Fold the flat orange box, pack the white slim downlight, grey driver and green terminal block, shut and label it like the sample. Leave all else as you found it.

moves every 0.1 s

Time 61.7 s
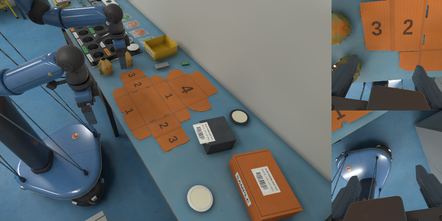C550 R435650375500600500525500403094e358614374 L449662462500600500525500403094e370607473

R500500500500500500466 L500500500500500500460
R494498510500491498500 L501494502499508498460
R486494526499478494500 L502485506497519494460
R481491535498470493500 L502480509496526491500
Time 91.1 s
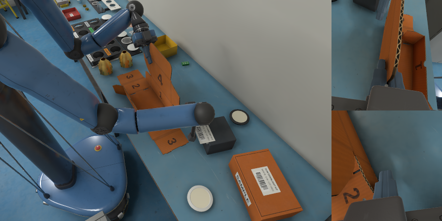C550 R520681397480577561598510519000e452632354 L487647441532566432412495453007e399642460

R500502500
hold
R501501501
hold
hold
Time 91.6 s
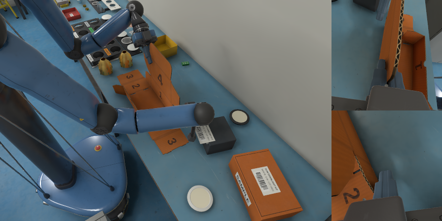C550 R520681397480577561598510519000e452632354 L487647441532566432412495453007e399642460

R494501494507497490500 L498510498
R486501489512496481500 L497509498
R481502488506506487500
R480504491498516497500
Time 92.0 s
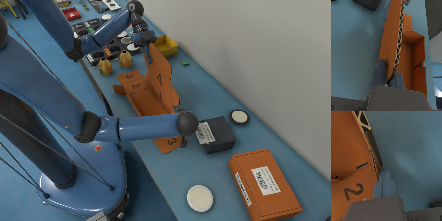C550 R513681393497574568598490514000e438639351 L486647441531566432412494453007e399642460

R478508496495518505500
R475511501495516508500 L499509499
R473511507493514507500
R473510513491514505500
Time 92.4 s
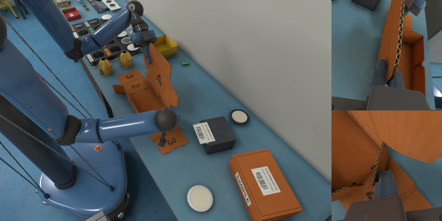C550 R503684393507580560600499490000e422643351 L486647441531566431412493454007e399642460

R476510520489519505500
R483507523488525504500
R491504524492528502500
R497502524497529501500
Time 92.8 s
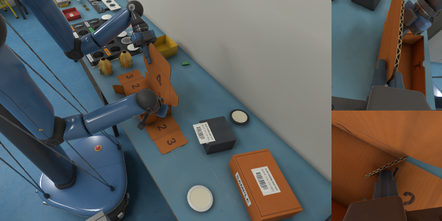C550 R496687403523588543589499454000e410644350 L486647441531566431412493454007e399642460

R504501523500530500500
R507496521502528499500
R500475510502518499500
R491454495502506500540
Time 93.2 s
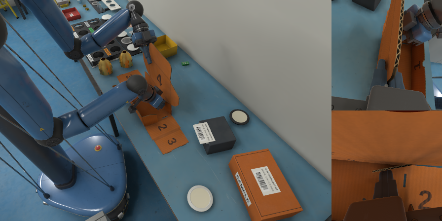C550 R496679409537586534568499427000e408644350 L486647441531566432412493453007e399642460

R490453476503496499540
R495462460506491497540
R502476450508488496540
R507488445509485495540
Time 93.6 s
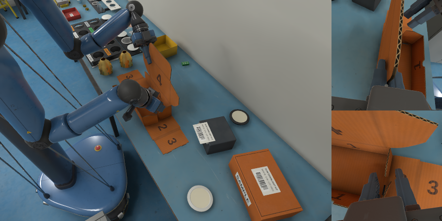C550 R495664391535581547578502437037e401644348 L486647441531566432412493453007e399642460

R510496443509484494527
R513500442509485494500
R515502441509485494500
R516504440510485494500
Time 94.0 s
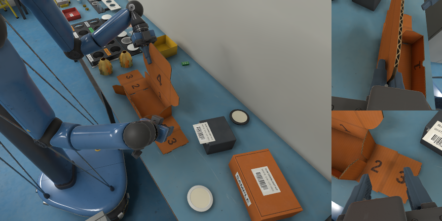C550 R500664366529570565590502457056e407644350 L486647441531566432412493453007e399642460

R517508442509486494500 L498505502496499502500
R517515446507488495500 L495501507493499500500
R513532464504492497500 L493499510491500499500
R509548485 L492498513490500497500
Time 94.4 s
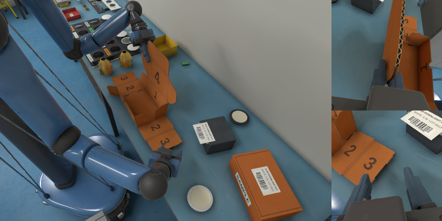C550 R506675347522561576596501471056e422643341 L484646444532559426412491454006e397642460

R507542507 L491496515490500495500
R507525522 L491496515490499495500
R508516529 L494499510493499498500
R509513530
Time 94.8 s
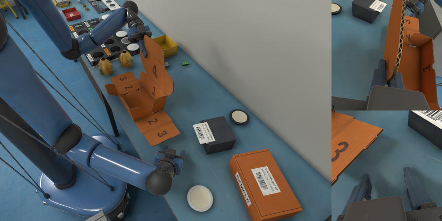C550 R510686357522562575596500471056e423642342 L482644449536549421411492455006e394643461

R508501521499502500500 L502506496502500503500
R506487509497504501500 L505508490506500505500
R502478504496505501500 L506507486507499505500
R499476505497504501500 L507506486507499504500
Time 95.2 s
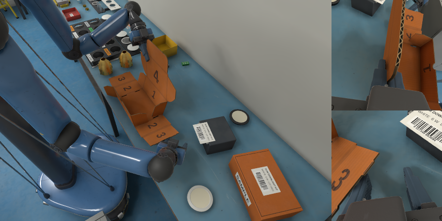C550 R512680361526565571594500466056e421643345 L484647444533559426412490454006e396643461

R496478508498504501500 L506506487507500504500
R495481511498503501500 L506508490507500504500
R496488508 L504506494505500502500
hold
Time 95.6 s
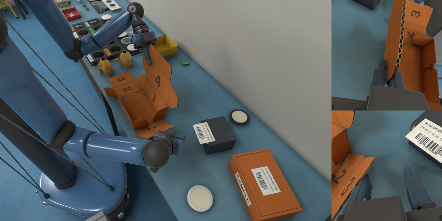C550 R510674365528567569593500463056e418643346 L486649441530565431412491453006e398642460

R500500501
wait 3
R500500500
R499500499
hold
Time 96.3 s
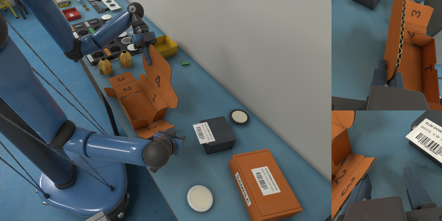C550 R510674364527567569593500463056e418643346 L486649441530565431412491453006e398642460

hold
hold
L498505499
L495507498501500501500
L488506494
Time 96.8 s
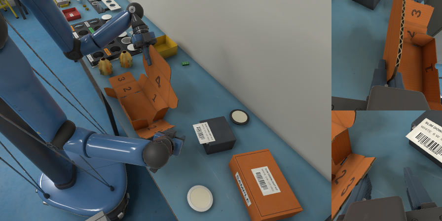C550 R510674364527567569593500463056e418643346 L486649440531565431412492453006e398642459

L482505491
L481503490
L482502490
L485501491
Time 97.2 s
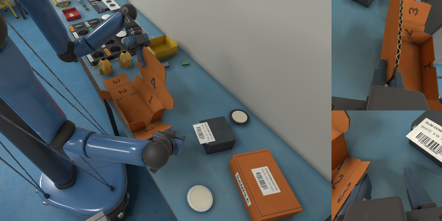C550 R510674364527567569593500463056e418643346 L479649437531566432413492452006e391644457

L487502492
L491503495
hold
hold
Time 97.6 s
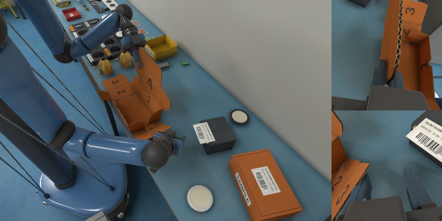C550 R510674364527567569593500463056e418643346 L476648435532566432413493452006e388644456

hold
R505495480500501500504
R504490462498502501500
R482487470494507505500
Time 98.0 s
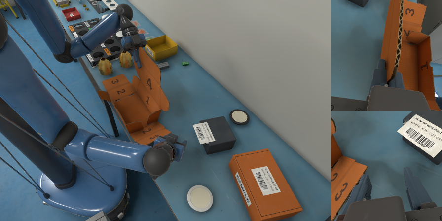C550 R511672356528568568592500462056e421643344 L476648435531566431412492453006e388644456

R457486487490513509532
R444487498487516511500
R442490505485516512500
R444498512481515514500
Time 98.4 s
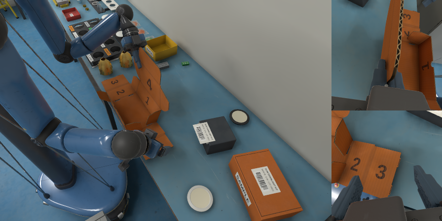C550 R490666353529583547581505442088e402644351 L475648435531566431412492453006e388644456

R448505516477514515500
R450509520483514511500
R451513525493513505500
R455515530498511503500
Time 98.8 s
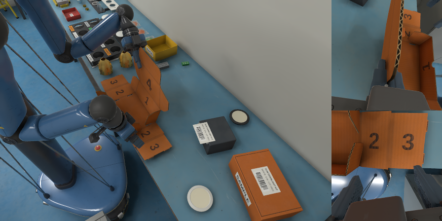C550 R467670362522595520566501425088e378640349 L476648435530566431412491453006e388644456

R461515533499509504500
R469515535499507504500
R477515535498505504500
R481514536497505504500
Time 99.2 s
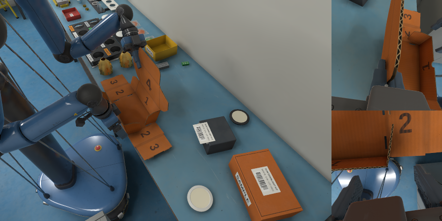C550 R453677377519597515557501418088e373636331 L475648435530566432412491453006e388644456

R481516540497505504500
R479520543497504504500
R484525541498503503500
R493528536
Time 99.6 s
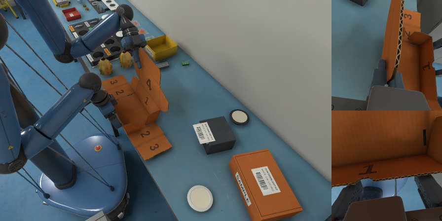C550 R445686395516598508552499414088e390639325 L475648435530566431412491453006e388644456

R500520524
R505507512
R510501508
R517500509501501500500 L499502498
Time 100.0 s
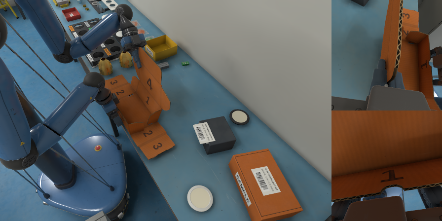C550 R445691401515599508552499414088e394641330 L475648435532566432413492452007e388644456

R520499511501502500500 L500503499
R522499512 L500504500
R522499512501502499500 L505505501
R522499511501503499500 L513506502
